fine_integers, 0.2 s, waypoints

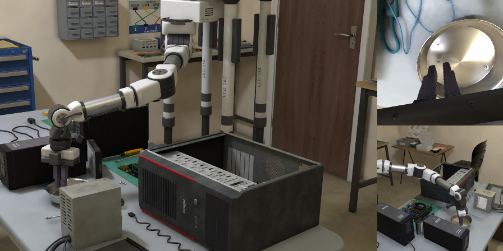R 889 51 45, 5 0 -100, -39 92 -2, 12. Base. Camera 1935 1401 731, -75 -60 -28, -63 78 1
88912,5125,4531,-6083,30306,-88,1226,0,0,0

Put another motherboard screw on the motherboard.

88952,5117,3430,-6000,30322,-87,1226,1,1,0
